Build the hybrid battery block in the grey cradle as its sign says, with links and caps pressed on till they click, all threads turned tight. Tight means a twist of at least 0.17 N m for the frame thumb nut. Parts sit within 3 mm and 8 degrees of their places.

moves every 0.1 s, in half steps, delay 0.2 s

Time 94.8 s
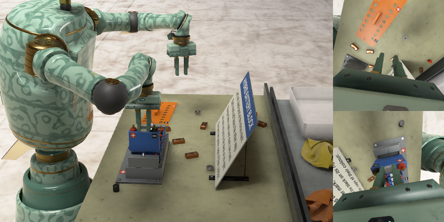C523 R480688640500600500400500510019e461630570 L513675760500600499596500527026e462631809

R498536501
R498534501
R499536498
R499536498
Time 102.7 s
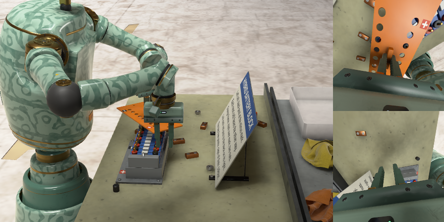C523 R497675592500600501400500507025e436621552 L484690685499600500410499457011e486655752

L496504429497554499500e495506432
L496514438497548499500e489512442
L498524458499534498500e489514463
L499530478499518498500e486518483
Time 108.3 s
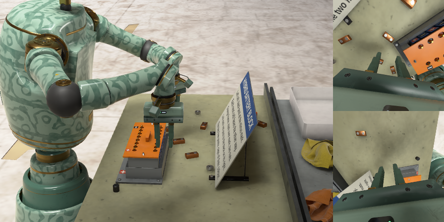C523 R497675592500600501400500507025e435621552 L505700715500600500427500432041e475655782

L552530615500446500500
L552530615502444499500
L554530614502444499500
L554530614500446500500
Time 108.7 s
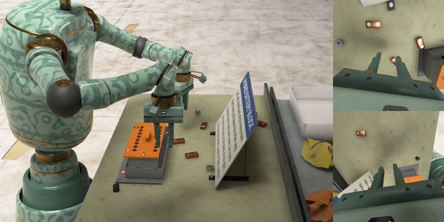C523 R497675592500600501400500507025e435621552 L516706739500600499460499409041e467654794

L552528611500448500500
L548526604501450497500
L539522584501458497500
L526516561502470499500
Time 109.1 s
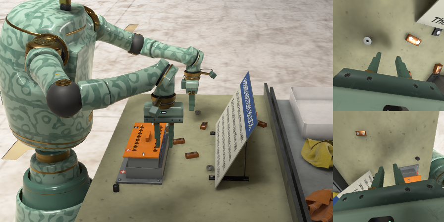C523 R497675592500600501400500507025e435621552 L527712763500600499498499400041e464652798

L517508536502482499500
L508504514
L501500502
hold
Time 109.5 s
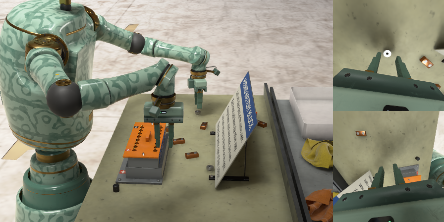C523 R497675592500600501400500507025e435621552 L532715775500600500518500402041e464652798

hold
hold
L495518498
L493534499
L493540499501500502500
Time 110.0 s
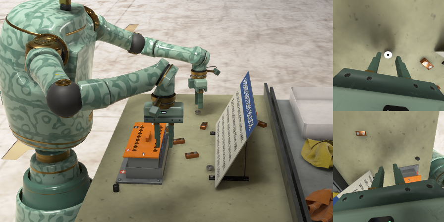C523 R497675592500600501400500507025e435621552 L532716775501600500518500402041e464652798

L497532499
L497522499
L497510499
hold
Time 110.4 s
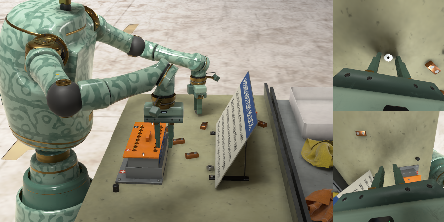C523 R497675592500600501400500507025e435621552 L531723775500600500518500402041e464655796

L500500500
L500500500500500500460
hold
hold
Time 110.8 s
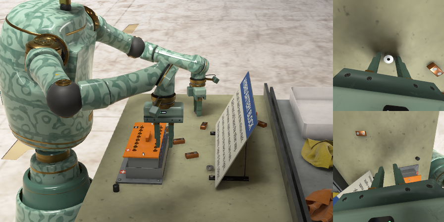C523 R497675592500600501400500507025e435621552 L531724775500600500518500402041e464656796

L500498500
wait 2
L496476497500496500500
L492456490500490500500
L483448473500472500500
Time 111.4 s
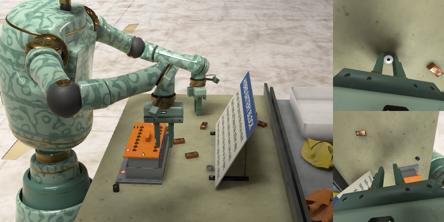C523 R497675592500600501400500507025e435621552 L531724775500600500518500402024e464655796

L472456458498454501500
L468460447499444503500
L467462445499442503500
L466466443501440502500
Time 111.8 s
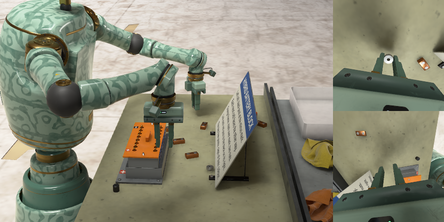C523 R497675592500600501400500507025e435621552 L527714768500600500541500409024e462652799

L465468444501440502500
L465470444499440503500
L466472443498440501500
L465476444498440501500
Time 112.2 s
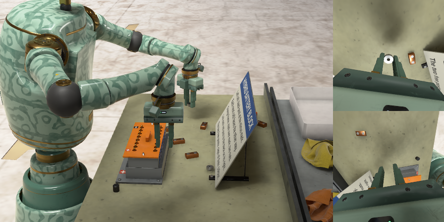C523 R497675592500600501400500507025e435621552 L520708756500600500575500434024e464649800

L465476444501440502500
L467478445501440502500
L467480443498440501500
L466482443498440501500e517502481
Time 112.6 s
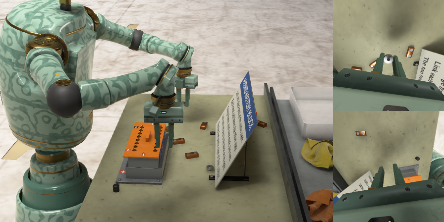C523 R497675592500600501400500507025e435621552 L513703744500600500596500472024e467648798

L465484444501440502500
L467486443501440502500
L467486443500440500500
L466488446498440501500
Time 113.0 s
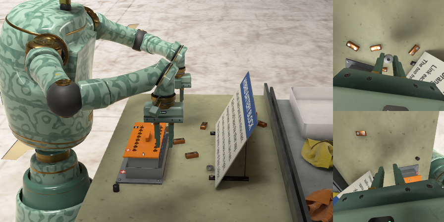C523 R497675592500600501400500507025e435621552 L507699733500600500599500515024e471648794

L466490446499440503500
L465492444499440503500
L467492443500440500500
L466492446500440500500
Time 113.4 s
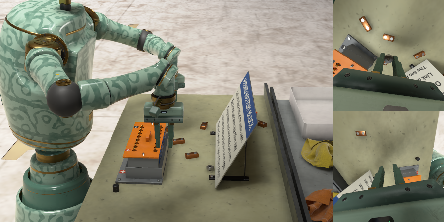C523 R497675592500600501400500507025e435621552 L500697721500600499584501555024e477646788

L466494446501440502500e527500458
L465496444499440503500
L467496445500442500500
L470498450500446500500
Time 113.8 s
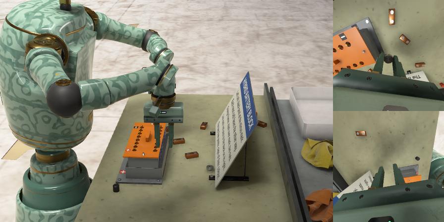C523 R497675592500600501400500507025e436621552 L493696709500600500553500585024e483646779

L473498455500452500500
L478500464498462501500
L484498475498472501500
L491498487500484500500
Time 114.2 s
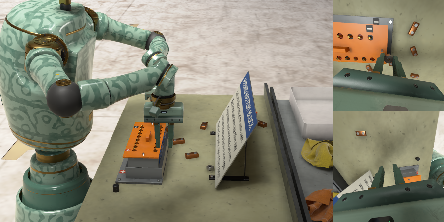C523 R497675592500600501400500507025e435621552 L487696699500600500519500598024e487644770

hold
hold
hold
L497510499
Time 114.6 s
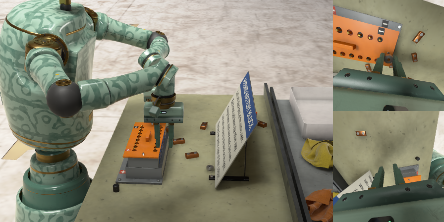C523 R497675592500600501400500507025e435621552 L486696696500600499509501600024e488644768

L496518497498500501500e491522500
L497518499e489522501
L498512501
L498508501
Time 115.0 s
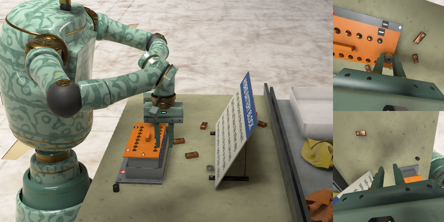C523 R497675592500600501400500507025e435621552 L485699696500600499509501600024e487647768

L500508500
L500504500
hold
hold
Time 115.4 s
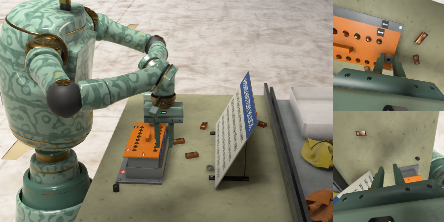C523 R497675592500600501400500507025e435621552 L485701696500600499509501600024e486648768

L500498500500508500500
L499500498499544498500
L499502498499584498500
L499504498499606498500
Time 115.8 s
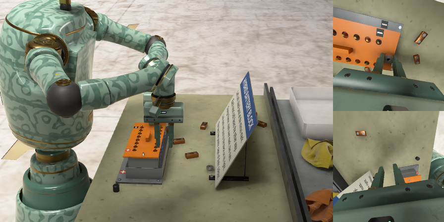C523 R497675592500600501400500507025e435621552 L485701696500600499521501598024e486648768

L499506498499610498500
L499506498499612498500
L499504498499612498500
L499504498496612497500
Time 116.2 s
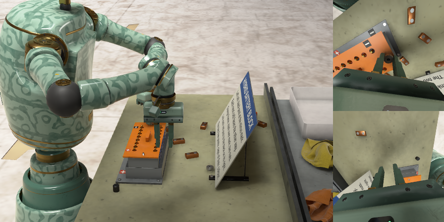C523 R497675592500600501400500507025e435621552 L485701696500600500583501555024e485650768

L499502498496612497500
L499502498498612496500
L499502498499612498500
L499504498498612496500
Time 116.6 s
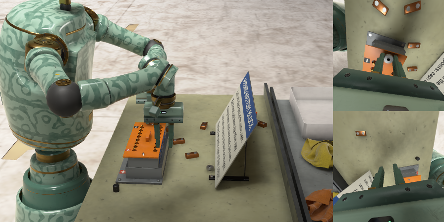C523 R497675592500600501400500507025e435621552 L485701696499600499598500479024e484652768

L499504498498612496500
L499502498498612496500
L499502498498612496500
L499502498498610496500
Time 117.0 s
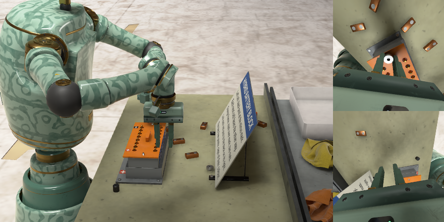C523 R497675592500600501400500507025e435621552 L485701696499600499552500415024e483654768

L499502498496610497500
L499502498496612497500
L499502498496612497500
L499502498496612497500
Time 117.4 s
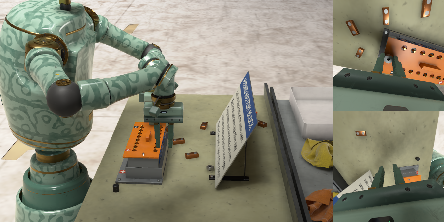C523 R497675592500600501400500507025e435621552 L485701696500600500476500403024e482657767

L499502498497612499500
L499504498497612499500
L499502498497612499500
L501502497497610499500
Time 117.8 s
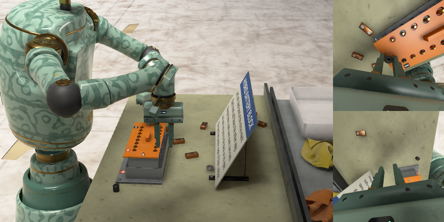C523 R497675592500600501400500507025e435621552 L485701696500600500413500450024e480659767

L501502497499612498500
L501504497498612496500
L501502497496604497500
L501502497497568499500
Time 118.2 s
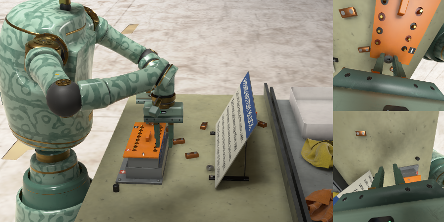C523 R497675592500600501400500507025e435621552 L485701696500600500404500527024e478662766

L501502497499528498500
hold
hold
L500496500
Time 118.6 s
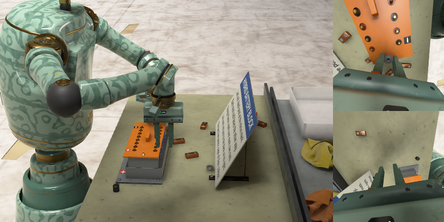C523 R497675592500600501400500507025e435621552 L485701696499600499416500554024e477663766

L499492498
hold
L501492497
hold
hold
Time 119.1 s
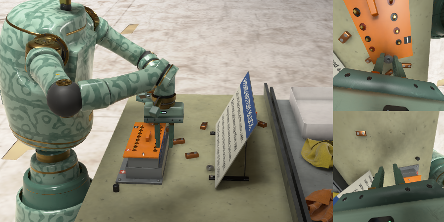C523 R497675592500600501400500507025e435621552 L485701696499600500416500554024e478663766

L501494497
L501498497499500498510
L501498497499500498508
hold
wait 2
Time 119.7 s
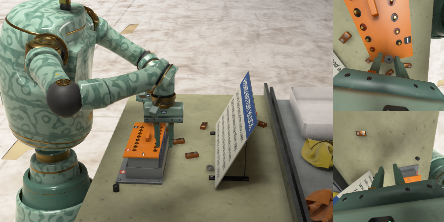C523 R497675592500600501400500507025e435621552 L485701696500600499416500554032e478663766

hold
L498502501500492500500
L498502501501454502500
L498500501501412502500
L498498501499390503500e510482506
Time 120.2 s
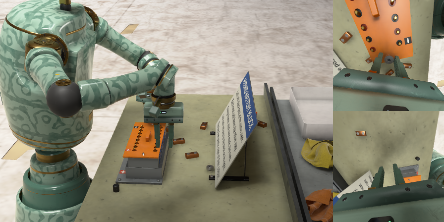C523 R497675592500600501400500507025e435621552 L485702696500600499413501550032e478663766

L498498501499386503500
L498500501501388502500
L500500500501388502500e511484503
L500500500501386502500
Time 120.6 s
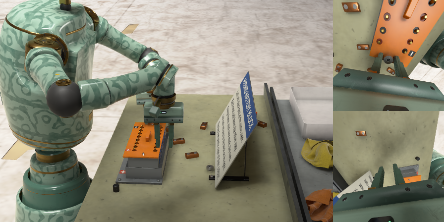C523 R497675592500600501400500507025e435621552 L485701696500600499403499474032e481658767

L498498501501386502500
L498498501501386502500e508482502
L498500501501386502500
L500500500501386502500
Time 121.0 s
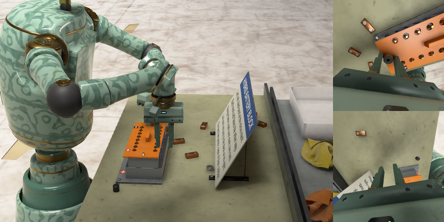C523 R497675592500600501400500507025e435621552 L485701696500600499453499412032e483655768

L500498500501388502500
L500498500501388502500e508486502
L498500501501388502500
L498500501501386502500
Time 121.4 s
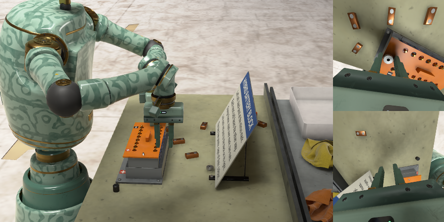C523 R497675592500600501400500507025e435621552 L485701696500600499533499405032e485651768

L498498501501386502500
L500498500501386502500e507488501
L500500500501386502500
L500500500501386502500
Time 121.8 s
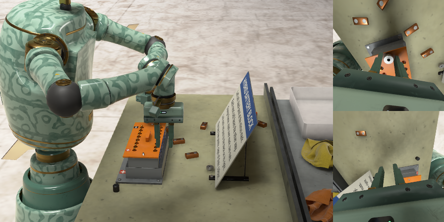C523 R497675592500600501400500507025e435621552 L485702696500600499591499459032e486647768

L498498501501386502500
L498498501499386503500e504488503
L498498501499386503500
L500500500501388502500
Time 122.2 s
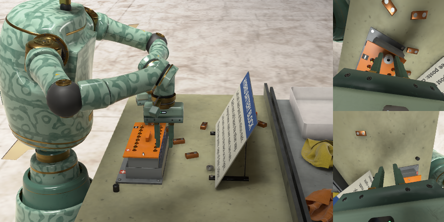C523 R497675592500600501400500507025e435621552 L485701696500600499592500540032e488644768

L500500500501386502500
L498500501501386502500e504488500
L498498501501386502500
L498498501501388502500
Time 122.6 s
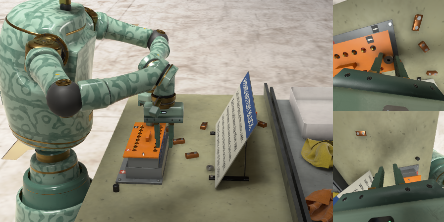C523 R497675592500600501400500507025e435621552 L485702696500600499533501594032e489641768

L500498500501396502486
L500500500500434500500
L500500500500484500500e498506501
L498500501500546500500
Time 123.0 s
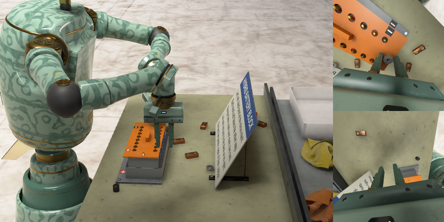C523 R497675592500600501400500507025e435621552 L485701696500600499459501591024e490638767

L498500501499590498500
L498500501499610498493
L500500500499616498500
L500498500499616498500e490520503
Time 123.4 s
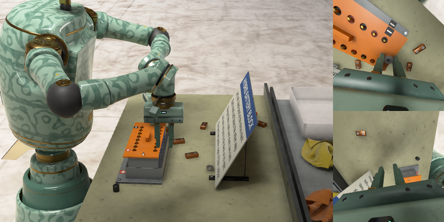C523 R497675592500600501400500507025e435621552 L485702696500600499496501600024e489640768

L500498500499616498500
L500498500497616499500
L500498500497616499500
L500498500498616496500
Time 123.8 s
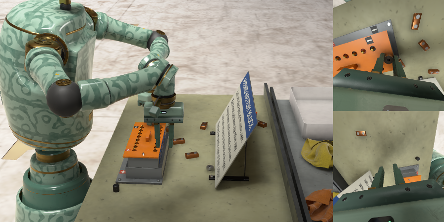C523 R497675592500600501400500507025e435621553 L485702696500600500572501569024e488644768

L500498500498616496500e492520502
L500498500499614498500
L499498498499614498500
L499498498498616496500e491518500
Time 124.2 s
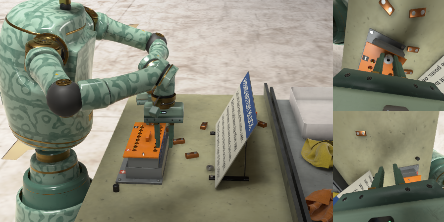C523 R497675592500600501400500507025e435621552 L485702696500600499600500493024e487647768

L499498498498616496500
L499498498498616496500
L499498498499616498500e489520501
L497498499497616499500
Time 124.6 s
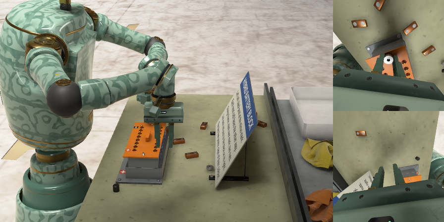C523 R497675592500600501400500507025e435621552 L485702696500600500562500422024e485650768

L497498499496616497500
L499498498496616497500
L499498498497614499500e488522500
L499498498497614499500
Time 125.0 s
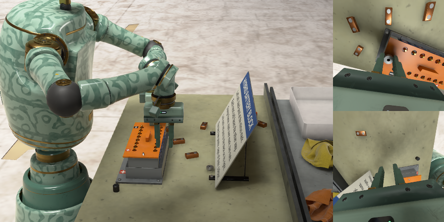C523 R497675592500600501400500507025e435621552 L485702696500600500483500401024e483654768

L499498498496616497500
L500496500496616497500e487520498
L500496500499614498500
L500496500499614498500
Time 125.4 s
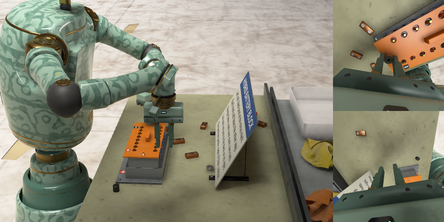C523 R497675592500600501400500507025e435621552 L485702696500600499415499447024e481658767

L500496500498616496500e486522496
L500496500498616496500
L500496500499606498500
L500496500499570498500
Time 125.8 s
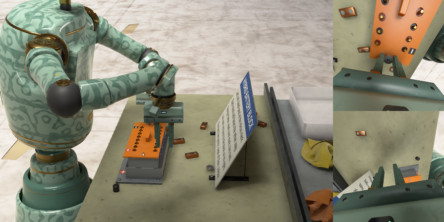C523 R497675592500600501400500507025e435621552 L485702696500600499404500527024e478662766

hold
hold
hold
L500496500499494498510
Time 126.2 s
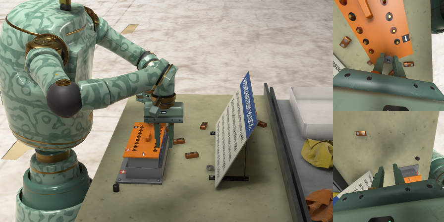C523 R497675592500600501400500507025e435621552 L485702696500600499422500563024e477663766

L500496500499482498508
L500496500500448500500e501494502
L498500501499414503500
L497500499499396503500
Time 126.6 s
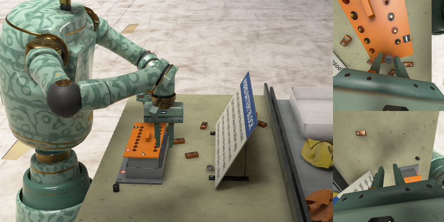C523 R497675592500600501400500507025e435621552 L485701696500600499417501555032e478663766

L498500501501392502500
L500500500501392502500e513484502
L500500500501392502500
L498500501501392502500
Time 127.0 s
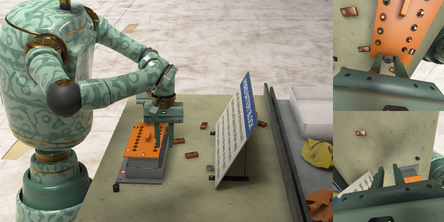C523 R497675592500600501400500507025e435621552 L485701696500600499401500484032e480659767

L498498501501392502500e509482504
L498498501501392502500
L500498500501392502500
L500500500501392502500e508486502
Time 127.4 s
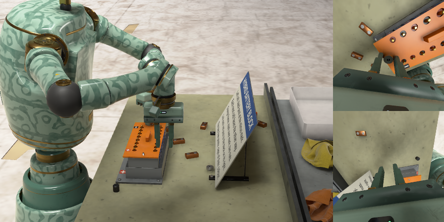C523 R497675592500600501400500507025e435621552 L485702696500600499441499419032e482655768

L500500500501392502500
L498500501501392502500
L498498501501392502500
L498498501501392502500e505488502
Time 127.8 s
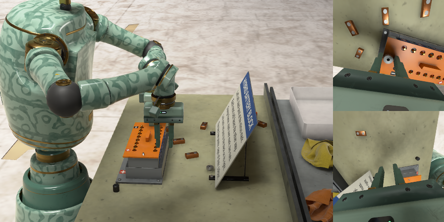C523 R497675592500600501400500507025e435621552 L485702696500600499515499401032e484651768

L500498500501392502500
L498500501501392502500
L498500501501392502500
L498498501501392502500
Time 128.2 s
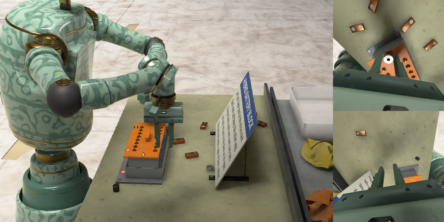C523 R497675592500600501400500507025e435621552 L485702696500600499580500441032e486648768

L500498500501392502500e506490499
L500500500501392502500
L500500500501392502500
L500498500500392500500
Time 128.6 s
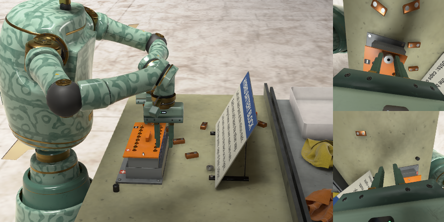C523 R497675592500600501400500507025e435621552 L485702696500600499599500515032e487645768

L498498501501392502500e504488500
L498498501501392502500
L498500501501392502500
L500500500500392500500
